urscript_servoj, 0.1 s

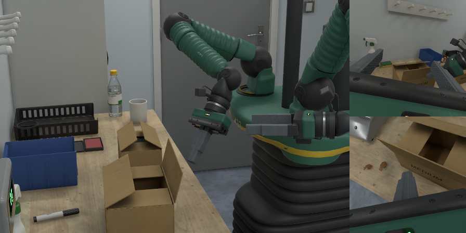R joints 10 63 80 127 -118 65 -83, 413 167 202, 55 36 -75, 55 -84 -1, 0. L joints 99 22 18 135 64 90 17, 324 366 362, 86 -51 -7, -52 -85 -11, 110. Torso joints 776. Camera 871 1533 809, -27 -91 -32, -96 29 -1
servoj([0.1788, 1.0990, 1.4037, 2.2218, -2.0636, 1.1295, -1.4401]) # right
rq_move(255) # right
servoj([1.7259, 0.3910, 0.3076, 2.3570, 1.1224, 1.5670, 0.3034]) # left
rq_move(0) # left
set_torso([0.776])

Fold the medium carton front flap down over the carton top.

servoj([0.1603, 1.1070, 1.3874, 2.2006, -2.0473, 1.1369, -1.4416]) # right
servoj([1.7266, 0.3896, 0.3075, 2.3582, 1.1212, 1.5689, 0.3030]) # left
